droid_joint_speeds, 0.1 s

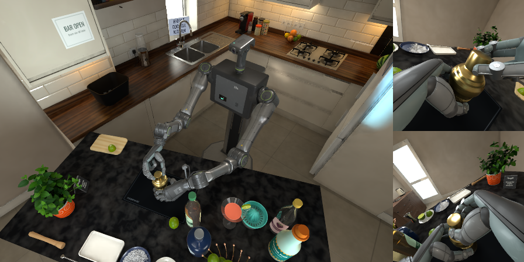R joints 64 -3 69 10 -67 66, 896 74 177, 30 75 -59, 93 -38 0, 36, tips 21 27 148, 29 81 149, 8 81 149, -12 51 67, -26 49 60. L joints 56 14 59 -127 60 -151, 896 81 74, 4 -82 -57, -100 -5 0, 61, tips 18 -16 148, 25 -95 149, 4 -95 149, -15 -90 144, -33 -91 130. Torso joints 773. Camera 1159 586 1097, -51 -45 -73, -66 75 -1

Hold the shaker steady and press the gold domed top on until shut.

[-0.03, -0.01, -0.01, -0.01, 0.03, -0.01, 0.81, 0.000, 0.000, 0.000, 0.000, 0.000, 0.000, 0.000, 0.000, 0.000, 0.000, 0.000, 0.000, 0.000, 0.000, 0.000, 0.01, 0.00, -0.02, 0.01, -0.01, -0.01, 0.59, 0.010, 0.000, -0.001, 0.000, 0.000, 0.000, 0.000, 0.000, 0.000, 0.000, 0.000, 0.000, 0.000, 0.000, 0.000, -0.001]
